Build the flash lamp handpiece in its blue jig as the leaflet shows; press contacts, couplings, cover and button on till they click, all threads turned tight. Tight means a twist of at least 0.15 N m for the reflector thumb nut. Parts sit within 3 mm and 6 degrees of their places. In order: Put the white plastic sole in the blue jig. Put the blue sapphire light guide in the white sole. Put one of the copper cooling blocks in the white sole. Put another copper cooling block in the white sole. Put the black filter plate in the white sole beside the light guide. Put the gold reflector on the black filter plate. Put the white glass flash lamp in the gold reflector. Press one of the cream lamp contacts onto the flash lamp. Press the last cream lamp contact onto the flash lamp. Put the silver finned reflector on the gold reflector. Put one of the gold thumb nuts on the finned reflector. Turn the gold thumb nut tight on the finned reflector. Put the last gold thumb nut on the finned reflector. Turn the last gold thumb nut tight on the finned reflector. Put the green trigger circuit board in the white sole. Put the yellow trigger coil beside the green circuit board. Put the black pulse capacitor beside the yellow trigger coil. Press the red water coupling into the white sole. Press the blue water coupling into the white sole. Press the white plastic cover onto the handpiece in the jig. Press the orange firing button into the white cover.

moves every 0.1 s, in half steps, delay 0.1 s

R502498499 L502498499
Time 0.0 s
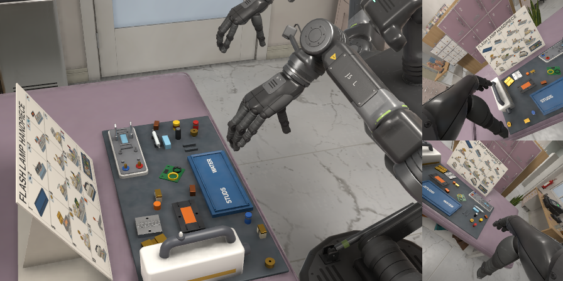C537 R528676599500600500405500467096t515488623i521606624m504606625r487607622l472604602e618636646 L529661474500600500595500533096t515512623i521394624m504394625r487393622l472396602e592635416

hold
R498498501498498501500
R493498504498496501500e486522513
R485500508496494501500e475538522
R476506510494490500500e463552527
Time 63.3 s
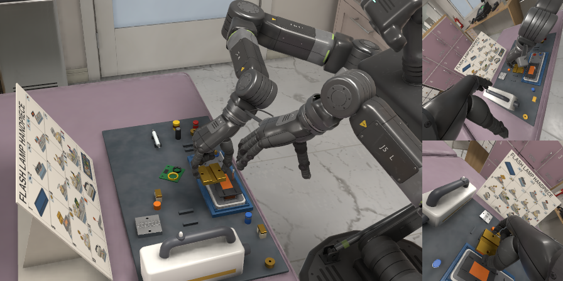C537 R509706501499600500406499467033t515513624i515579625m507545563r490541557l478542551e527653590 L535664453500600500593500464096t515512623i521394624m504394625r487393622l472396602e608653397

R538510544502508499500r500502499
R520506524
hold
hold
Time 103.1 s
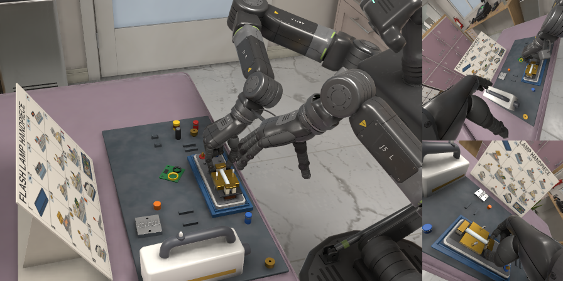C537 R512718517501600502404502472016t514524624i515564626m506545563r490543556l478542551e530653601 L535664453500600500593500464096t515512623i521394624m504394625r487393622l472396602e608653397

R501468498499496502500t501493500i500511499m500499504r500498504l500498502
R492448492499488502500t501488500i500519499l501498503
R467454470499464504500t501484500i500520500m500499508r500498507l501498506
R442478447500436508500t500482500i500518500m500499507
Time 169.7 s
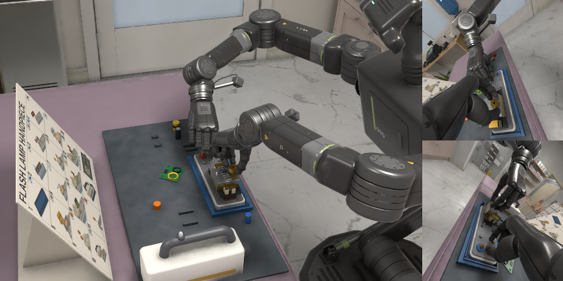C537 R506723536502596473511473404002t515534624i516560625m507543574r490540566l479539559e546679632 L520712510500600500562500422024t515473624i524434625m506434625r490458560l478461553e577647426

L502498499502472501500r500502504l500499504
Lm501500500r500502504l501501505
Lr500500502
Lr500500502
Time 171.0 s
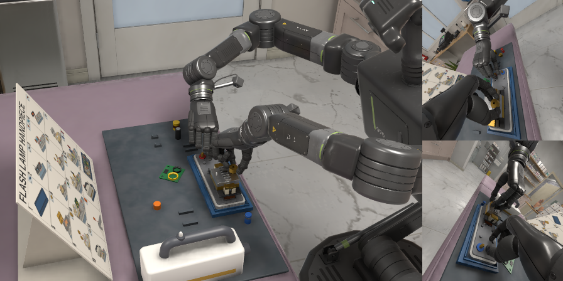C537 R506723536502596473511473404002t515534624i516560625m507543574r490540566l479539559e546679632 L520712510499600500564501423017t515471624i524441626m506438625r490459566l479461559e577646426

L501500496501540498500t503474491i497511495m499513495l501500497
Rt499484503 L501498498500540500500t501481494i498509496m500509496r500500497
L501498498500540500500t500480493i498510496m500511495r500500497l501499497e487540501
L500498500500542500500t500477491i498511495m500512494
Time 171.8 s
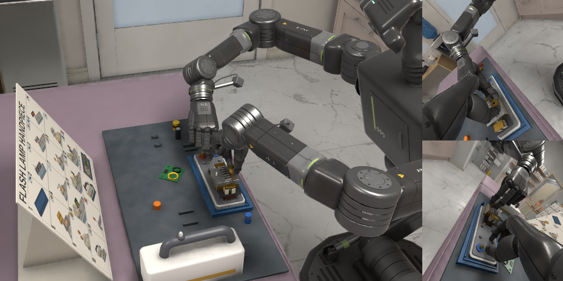C537 R506723536502596473511473404003t515534624i516560625m507543574r490540566l479539559e546678632 L521712509500600500513500401012t516468624i524443624m506439625r491460559l479460553e572663427

L498498499500540500500l500499498
L498498499500542500500
L498498499500542500500
L499498502500536500500r500499499l500499499
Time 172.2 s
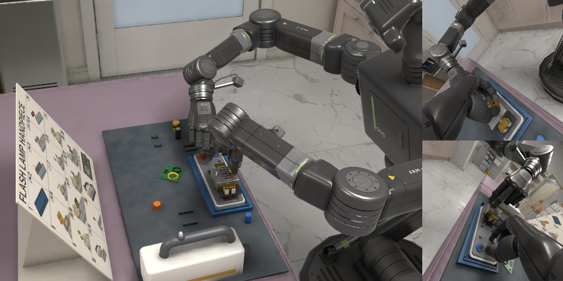C537 R506723536502596473511473404003t515534625i516560625m507543574r490540566l479539559e546678632 L521712509500600500484500401012t516468624i524443624m505439625r490459557l479459552e568667432

L499498502500522500500
Rt499484502
hold
hold
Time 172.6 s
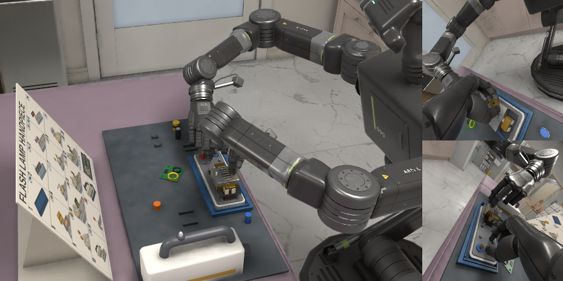C537 R506723536502596473511473404003t515534624i516560625m507543574r490540566l479539559e546678632 L520712509501600501474501403012t516468624i524443624m505440625r490458556l478458551e567668435

L500498500500500500500t498476491r500499500
hold
hold
hold
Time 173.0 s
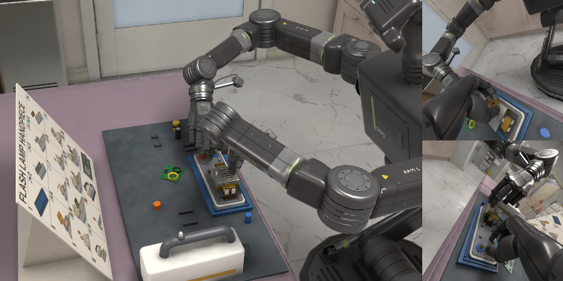C537 R506723536502596473511473404003t515534624i516560625m507543574r490540566l479539559e546678632 L521712509501600501474501403012t516468624i524443624m505439625r490457556l478458551e567668435

L500498500500496500500t498481493i498507497m500510495
L499498502499486502500t499494498i499502499m500504498
L499498502499470502500t500501500i500499500m500499500
L499498502498444501500t500501500i500499500m500499500
Rt499485502 L499498502498420499500t500501500i500498500m500498500e532458453
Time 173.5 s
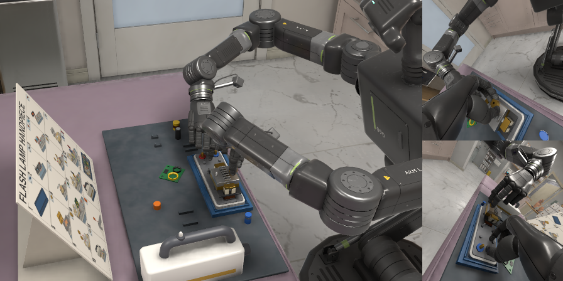C537 R506723536502596473511473404003t515534624i516560625m507543574r490540566l479539559e546678632 L521712509500600501487501401015t515470624i524442624m505438625r490457556l478458551e569667430

L500498500500408500500t500501500i500498500m500498500
L502498501501406502500t500503500i500497500m500496500e536408477
L502498501501414502500i500497500m500497500e531396500
L502496501502420501500t500501500i500497500r500501501l500501501
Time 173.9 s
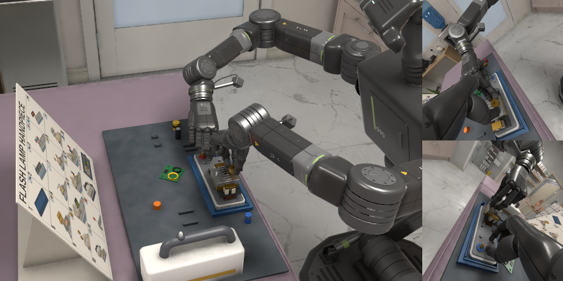C537 R506724536502596473511473404003t515534624i516560625m507543574r490540566l479539559e546679632 L520712510500600500547500412020t515472624i525438624m505435625r490457556l478458551e576650426

L502498501502438501500i500497500r500502504e518416532
L502498499502466501500m501499500l501502505
Li499498501r500501507l501501504
L501500498t500501500i499498501l501502504
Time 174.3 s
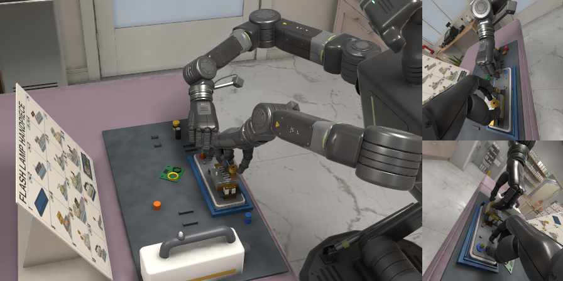C537 R506724536502596473511473404002t515534624i516560625m507543574r490540566l479539559e546678632 L520711510499600501574501433023t515472624i525435624m506434625r490459560l478460554e578639429

Lr500500504l500500504
Lt500499500i500502500m500502500r500500503l500500504
Rt499485503 Lt500496500i500505500m500504500
L502500499498504499500m500504500
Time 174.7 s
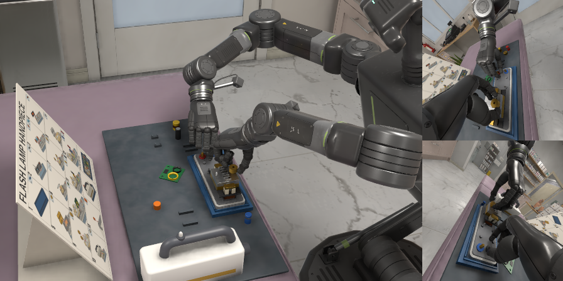C537 R506724536502596473511473404003t515534624i516560625m507543574r490540566l479539559e546678632 L520712510499600501575501433024t515473624i524434625m506434625r490459565l478461558e578639430

L502500499498506499500t500497500i500505500m500504500
L502498501500506500500t500497500i500505500m500504500
L500498500502504501500t500501500i500501500m499500500
L501498498500506500500t500491497i499504498m500504498r500500499l500500499
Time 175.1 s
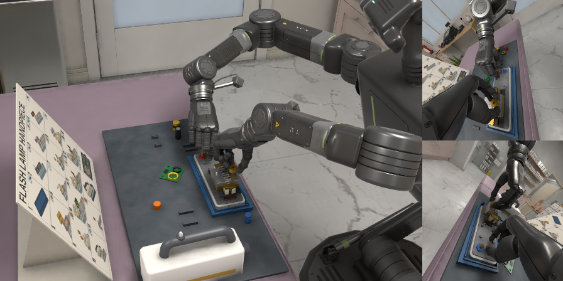C537 R506724536502596473511473404002t515534624i516560625m507543574r490540566l479539559e546678632 L520712510499600500572500431016t515470624i524440626m506438626r490460566l478461560e578640429

L501500498500518500500t502481493i498508496m500508496r500500497l501500497
L501498498500532500500t502477492i498511496m500510496
Rt500485503 L501498498500540500500t501483494i499508497m499508496r500500497
L501498498500540500500t501481493i499509497m499509496r500500497l501500498
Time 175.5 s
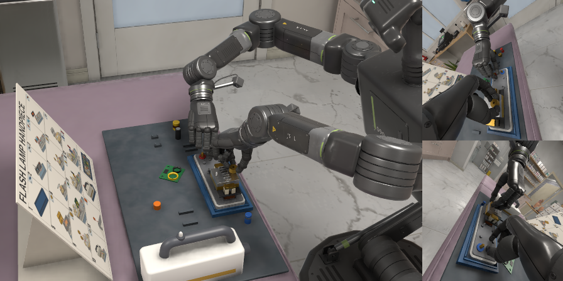C537 R506724536502596473511473404002t515534624i516560625m507543574r490540566l479539559e546678632 L521712510500600500561500421013t516467623i524440625m506439625r490460563l479461557e577647426

L500498500500540500500t501479492i498511496m499510495l500500498
L498498499502540501500t501476491i498512496m500511495r500500497l500500498
L498498499502542501500t500477491r500500497l500500498e484542506
L498498499500542500500t500475490m500512495l500499498
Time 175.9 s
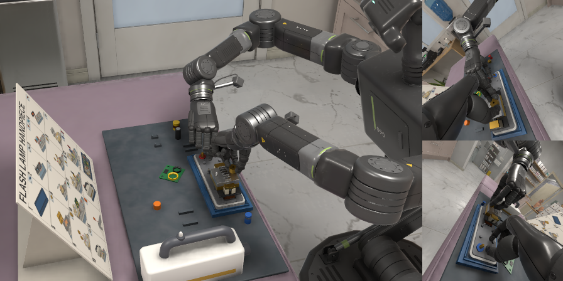C537 R506723536502596473511473404003t515534624i516560625m507543574r490540566l479539559e546678632 L521712509500600500537501407011t517467623i524442625m505439624r490460560l479461555e574657425

L500498500500542500500t499476490i497511496r500499497l500499498
L500498500500542500500
L498498501500542500500
L498498501500540500500r499499499l500499499
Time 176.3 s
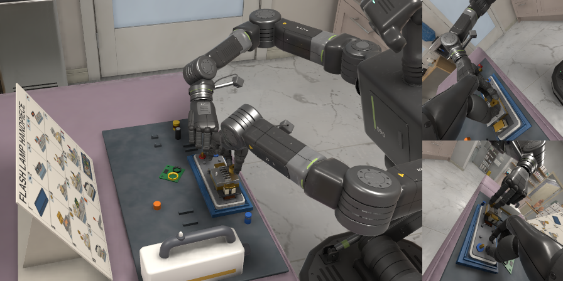C537 R506723536502596473511473404003t515534624i516560625m507543574r490540566l479539559e546678632 L521712509500600500509500400011t517467623i524442625m505439624r490459557l479460552e571663428

L498498501500540500500
L498498501500540500500e480512534
L498498501500528500500t498476491r500499499l500499499
hold
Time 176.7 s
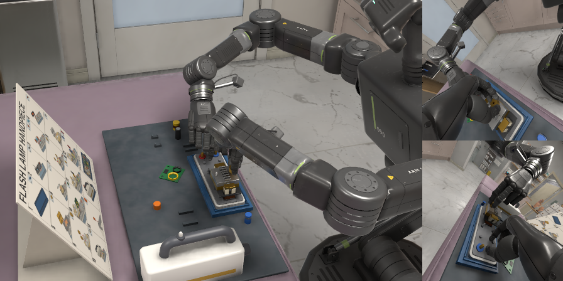C537 R506723536502596473511473404003t515534624i516560625m507543574r490540566l479539559e546678632 L521712509500600501482501402011t517467623i524442625m505439624r490458557l478459552e568666433

hold
hold
L500498500500500500500
hold
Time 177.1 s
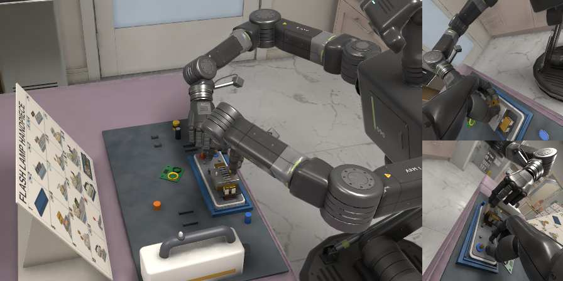C537 R506723536502596473511473404003t515534624i516560625m507543574r490540566l479539559e546678632 L521712509501600501479501402011t517467624i524442625m505439625r490458556l478458551e568666433

Lt497476490r500499500
Rt499485502
L500498500500500500500
hold
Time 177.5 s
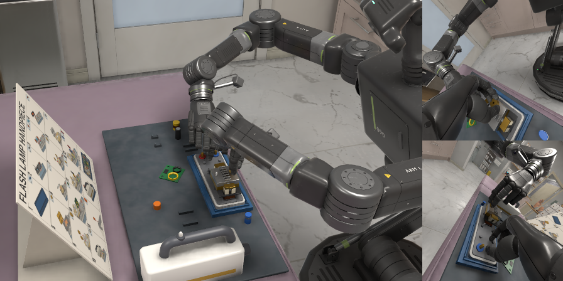C537 R506723536502596473511473404003t515534624i516560625m507543574r490540566l479539559e546679632 L521712509501600501479501402011t516466624i524443625m505439625r490457556l478458551e568667433

L500498500
hold
L500498500500496500500t499482493i498508497m500510496
L499498502499486502500t500494498i499503499m500504499
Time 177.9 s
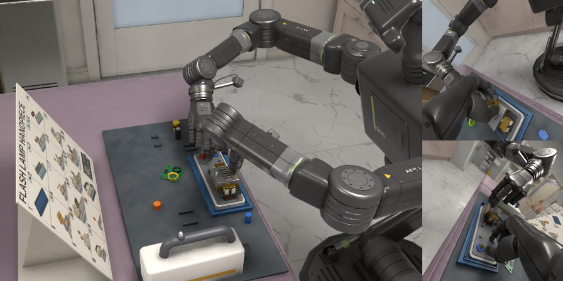C537 R506724536502596473511473404003t515534624i516560625m507543574r490540566l479539559e546679632 L521712509501600501479501402011t515466624i524443625m505438625r490457556l478458551e568667433

L497498503498470501500t500501500i500499500m500499500
L497498503498444501500i500499500
L498498501500420500500t500501500i500498500m500498500e533450457
L500498500500406500500t500501500i500498500m500497500
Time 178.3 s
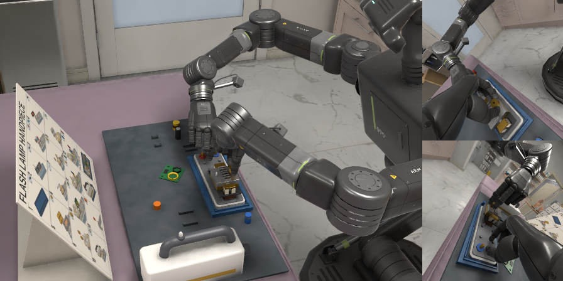C537 R506724536502596473511473404003t515534624i516560625m507543574r490540566l479539559e546679632 L520712509500600500514500401016t515470624i524440625m505437625r490457556l478458551e572662427

L502498501500408500500t500503500i500496500m500496500e534402489
L504498501501418502500m500498500e532388513
L504498501501426502500
L502498501502436501500i500498500r500502502l500501502
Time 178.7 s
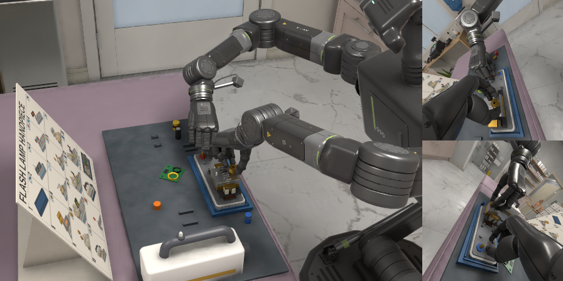C537 R506724536502596473511473404003t515534624i516560625m507543574r490540566l479539559e546679632 L520712510499600500566501425022t515472624i524436625m505434625r490457556l478458551e578641429

L500498500501460498500i500498500m501500500r500503504l500501503
Lr500502507l501502506
Lm501499500l501501503
Li500499500r500500503l501502503
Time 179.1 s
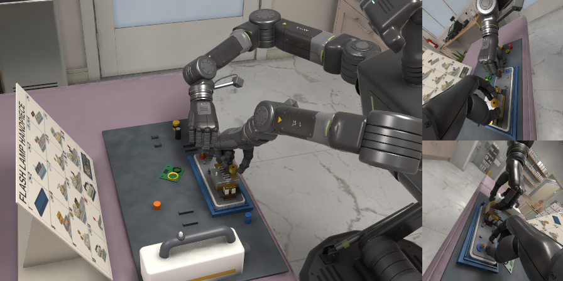C537 R506724536502596473511473404002t515534624i516560625m507543574r490540566l479539559e546679632 L520712510500600500578500438024t515472624i524434625m506434625r490459562l478460556e579634433

Li500501500m500501500r500500504l500501504
L502498501500502500500t500496500i500504500m500505500
L502498501500504500500
L502500499500506500500i500505500m500505500
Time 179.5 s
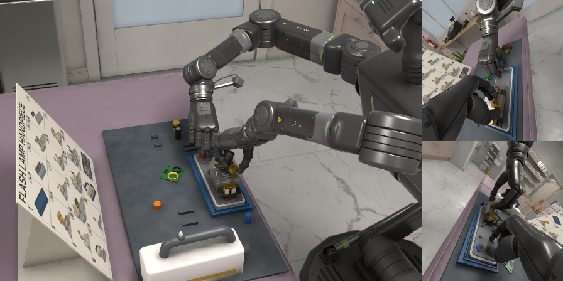C537 R506724536502596473511473404002t515534624i516560625m507543574r490540566l479539559e546679632 L520712510500600500577500437018t515470624i524437625m506437625r490459566l478461560e579635432

Lt500497500i500505500m500501500
L501500498500506500500t500501500i500505500
L501498498500506500500t499500500i499501500m500502499
Rt500484503 L501500498500516500500t501489497i498505498m500507497r500500498l501500499
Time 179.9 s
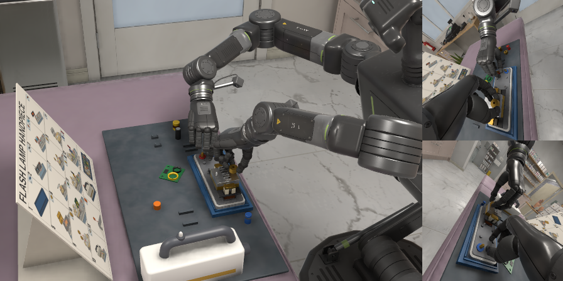C537 R506724536502596473511473404002t515534624i516560625m507543574r490540566l479539559e546679632 L520712510500600500575500434016t515470624i524441626m506437625r490459566l478461560e579636431

L502500499500528500500t502480494i498508497m500510496r500500497l501500497e493534479
L502500499500538500500t502480493i498509496
L501498498500540500500m499509496r500500497l501500497
L501498498502540501500t501483494r500500497l501499497
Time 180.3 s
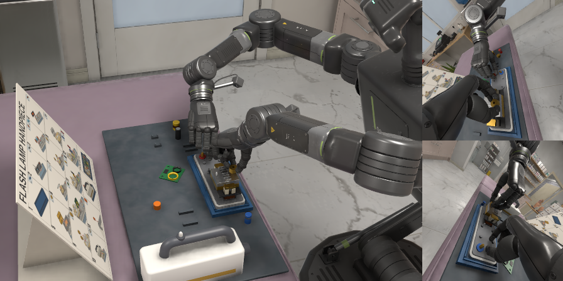C537 R506723536502596473511473404003t515534624i516560625m507543574r490540566l479539559e546678632 L521712510500600500558500419013t516467624i523440625m507439625r490460563l479461557e577645427

L500498500502542501500t500483494
L500498500500542500500t500482494i499510497r500500497l500500498
L500498500500542500500l500500498e484542504
L500498500500540500500t500479492i499511496m500510496r500499497l500500498
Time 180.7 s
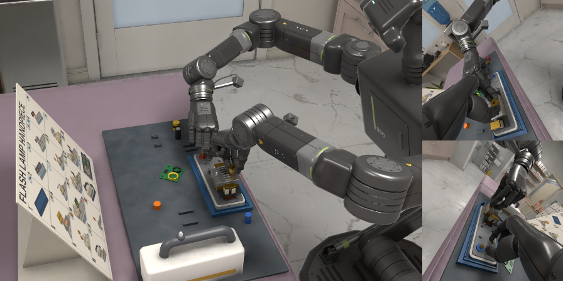C537 R506723536502596473511473404003t515534624i516560625m507543574r490540566l479539559e546678632 L520712509500600500533500406013t516467624i524441625m506439625r490460560l479460554e574655426

L500498500500540500500t500482494i498509497m500509497l500499498
L500498500500540500500t500479492i498510496m500510496r500499498
Rt500485502 L500498500500542500500t500476491i498511496m499512495r499499498l500499499
L500498500500542500500t500474489i498512495l500499499
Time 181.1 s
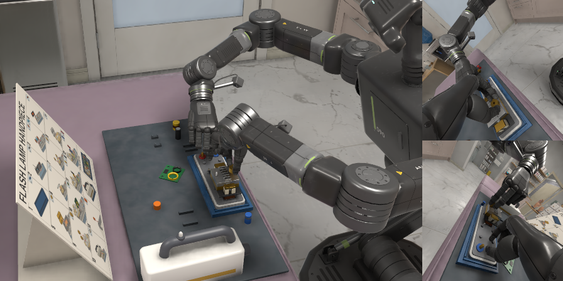C537 R506723536502596473511473404003t515534624i516560625m507543574r490540566l479539559e546678632 L520712509500600500505500400012t516467624i524441625m506439625r490458557l479459552e571662428

L500498500500542500500r499499499e482518528
L500498500499530502500r500499499
L499498502t500475490
hold
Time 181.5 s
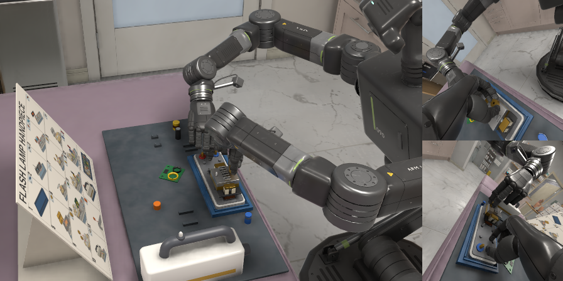C537 R506724536502596473511473404003t515534624i516560625m507543574r490540566l479539559e546679632 L521712509500600500484500401012t516467624i524441625m505439625r490457556l478458551e568665432

hold
L500498500500500500500
Rt500486503
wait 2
L500498500500496500500t499481493i498509497m500509496
L500498500500486500500t499493498i499503499m500503499
Rt499486503 L499498502500470500500t500501500i500499500m500499500
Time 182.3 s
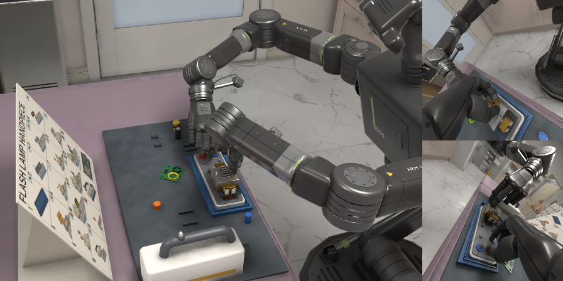C537 R506724536502596473511473404002t515534624i516560625m507543574r490540566l479539559e546679632 L521712509500600501485501401012t516467624i524441625m505439625r490457556l478458551e569664432

L498498501500444500500t500501500i500499500m500499500
L500498500500422500500t501501500i500498500m500498500e530444467
L502498499500412500500t501501500i500497500m500497500
L504498501499414502500t501503500i500496500m500496500e535392499
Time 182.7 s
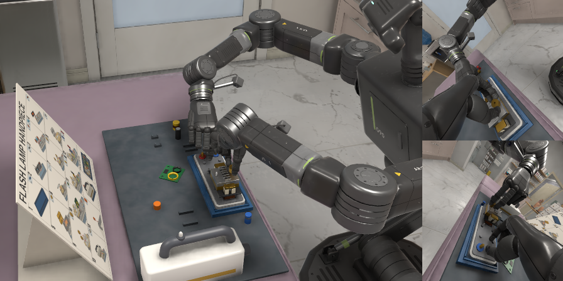C537 R506723536502596473511473404002t515534624i516560625m507543574r490540566l479539559e546679632 L520712510500600500526500403017t516470624i524439625m505437625r490457556l478458551e574655426

L502498501502420501500i500496500
L502498501502426501500i500498500e530382550
L502498501500432500500t499501500i500498500r500500503l500500503
L502498501500456500500t499500500m501499500r500501504l500501503
